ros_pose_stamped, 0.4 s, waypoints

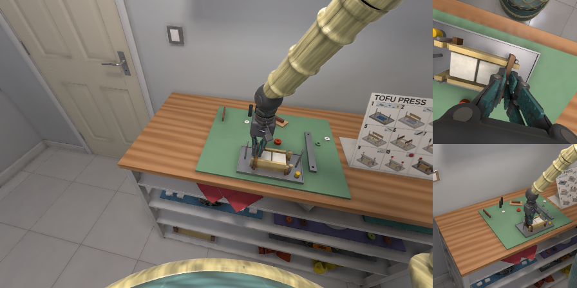R 672 -132 91, 0 0 -100, 18 98 0, 8. Base. Camera 133 4 640, 71 3 -70, 5 -100 0
pose: {position: {x: 0.6722, y: -0.1324, z: 0.0909}, orientation: {x: 0.090, y: 0.996, z: 0.001, w: 0.000}}
gripper: {position: 0.0084}
base: {forward: 0.0000, left: 0.0000, turn_left: 0.000}

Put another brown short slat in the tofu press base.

pose: {position: {x: 0.6723, y: -0.1325, z: 0.0813}, orientation: {x: 0.090, y: 0.996, z: 0.001, w: 0.001}}
gripper: {position: 0.0000}
base: {forward: -0.0001, left: 0.0000, turn_left: 0.000}
